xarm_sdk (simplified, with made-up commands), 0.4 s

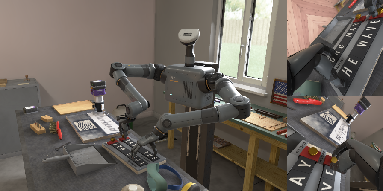R 461 -165 54, 0 0 -100, -36 -93 0, 20, tips 17 28 123, 25 65 124, 6 64 124, -13 40 63. L 543 80 44, 2 -1 -100, -80 60 -2, 96, tips 17 9 122, 29 -106 123, 6 -107 125, -18 -107 121. Base. Camera 1368 845 674, -70 -66 -27, -69 73 1
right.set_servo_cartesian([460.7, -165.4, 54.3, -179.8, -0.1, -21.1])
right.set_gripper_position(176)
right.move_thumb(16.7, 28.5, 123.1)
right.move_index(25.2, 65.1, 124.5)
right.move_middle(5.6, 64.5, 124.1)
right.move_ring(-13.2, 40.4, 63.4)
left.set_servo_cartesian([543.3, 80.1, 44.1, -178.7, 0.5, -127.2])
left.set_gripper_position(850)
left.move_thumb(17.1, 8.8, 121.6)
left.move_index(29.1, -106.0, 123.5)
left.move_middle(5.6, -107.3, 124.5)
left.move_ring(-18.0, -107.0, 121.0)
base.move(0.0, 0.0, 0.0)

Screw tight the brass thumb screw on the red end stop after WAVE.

right.set_servo_cartesian([461.9, -167.5, 52.9, -179.9, 0.0, -58.5])
right.set_gripper_position(40)
right.move_thumb(18.0, 37.4, 121.2)
right.move_index(25.2, 60.3, 123.5)
right.move_middle(5.6, 61.1, 123.1)
right.move_ring(-13.2, 40.4, 59.3)
left.set_servo_cartesian([543.1, 81.4, 37.2, -180.0, 0.4, -127.2])
left.move_thumb(16.6, 8.0, 121.7)
left.move_middle(5.6, -105.9, 125.3)
